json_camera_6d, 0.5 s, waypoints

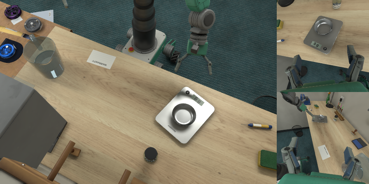R -219 -368 926, 59 78 20, -77 62 -18, 116. L 223 -78 978, -6 91 40, -99 -10 8, 116. Camera 991, -3 -42 -91
{"right": {"position": [-0.219, -0.368, 0.926], "rotation": [0.260, 0.046, -0.965, -0.766, 0.618, -0.177], "gripper": 0.116}, "left": {"position": [0.223, -0.078, 0.978], "rotation": [-0.118, 0.395, -0.911, -0.991, -0.104, 0.083], "gripper": 0.116}}

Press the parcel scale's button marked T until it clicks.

{"done": true}
